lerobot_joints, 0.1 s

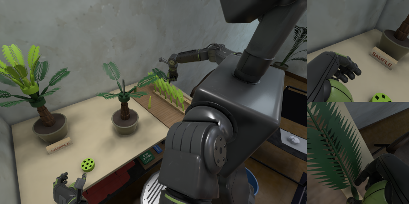R joints 71 60 -99 65 76 -63 91, 485 -497 74, -9 38 -92, 17 -90 -39, 13, tips 15 27 124, 15 67 125, 7 43 74, -10 40 66, -21 39 59. L joints -35 53 2 105 -3 -5 118, 393 374 87, 52 -62 -58, -77 -64 0, 58, tips 15 -11 124, 21 -83 126, 4 -83 125, -13 -84 122, -28 -85 109. Torso joints 450. Base. Camera 28 416 745, 40 -64 -66, -80 -60 9
{"right_j1.pos": 71.1, "right_j2.pos": 59.7, "right_j3.pos": -99.1, "right_j4.pos": 64.5, "right_j5.pos": 76.5, "right_j6.pos": -63.2, "right_j7.pos": 90.8, "right_grip.pos": 13, "right_thumb_x.pos": 15.1, "right_thumb_y.pos": 27.3, "right_thumb_z.pos": 124.4, "right_index_x.pos": 15.0, "right_index_y.pos": 66.6, "right_index_z.pos": 125.2, "right_middle_x.pos": 6.6, "right_middle_y.pos": 43.0, "right_middle_z.pos": 73.7, "right_ring_x.pos": -10.1, "right_ring_y.pos": 40.4, "right_ring_z.pos": 65.9, "right_little_x.pos": -21.1, "right_little_y.pos": 39.2, "right_little_z.pos": 59.3, "left_j1.pos": -35.4, "left_j2.pos": 52.8, "left_j3.pos": 2.2, "left_j4.pos": 104.7, "left_j5.pos": -2.7, "left_j6.pos": -4.7, "left_j7.pos": 118.5, "left_grip.pos": 60, "left_thumb_x.pos": 15.0, "left_thumb_y.pos": -10.5, "left_thumb_z.pos": 124.4, "left_index_x.pos": 21.4, "left_index_y.pos": -83.2, "left_index_z.pos": 125.5, "left_middle_x.pos": 4.2, "left_middle_y.pos": -83.1, "left_middle_z.pos": 125.2, "left_ring_x.pos": -12.6, "left_ring_y.pos": -83.6, "left_ring_z.pos": 121.6, "left_little_x.pos": -27.7, "left_little_y.pos": -85.2, "left_little_z.pos": 109.2, "t1.pos": 449.6, "forward.pos": 0.0, "left.pos": 0.0, "turn_left.pos": 0.0}

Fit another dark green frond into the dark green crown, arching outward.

{"right_j1.pos": 71.1, "right_j2.pos": 59.7, "right_j3.pos": -99.1, "right_j4.pos": 64.5, "right_j5.pos": 76.4, "right_j6.pos": -63.2, "right_j7.pos": 90.8, "right_grip.pos": 6, "right_thumb_x.pos": 15.1, "right_thumb_y.pos": 32.2, "right_thumb_z.pos": 124.4, "right_index_x.pos": 15.0, "right_index_y.pos": 62.6, "right_index_z.pos": 125.2, "right_middle_x.pos": 6.6, "right_middle_y.pos": 43.1, "right_middle_z.pos": 74.0, "right_ring_x.pos": -10.2, "right_ring_y.pos": 40.4, "right_ring_z.pos": 66.0, "right_little_x.pos": -21.5, "right_little_y.pos": 39.5, "right_little_z.pos": 59.3, "left_j1.pos": -35.4, "left_j2.pos": 52.8, "left_j3.pos": 2.2, "left_j4.pos": 104.7, "left_j5.pos": -2.7, "left_j6.pos": -4.7, "left_j7.pos": 118.5, "left_grip.pos": 60, "left_thumb_x.pos": 15.1, "left_thumb_y.pos": -10.5, "left_thumb_z.pos": 124.4, "left_index_x.pos": 21.6, "left_index_y.pos": -83.2, "left_index_z.pos": 125.2, "left_middle_x.pos": 4.3, "left_middle_y.pos": -82.9, "left_middle_z.pos": 125.1, "left_ring_x.pos": -12.4, "left_ring_y.pos": -83.6, "left_ring_z.pos": 121.2, "left_little_x.pos": -27.7, "left_little_y.pos": -85.2, "left_little_z.pos": 109.2, "t1.pos": 449.6, "forward.pos": -0.1, "left.pos": 0.1, "turn_left.pos": 0.0}
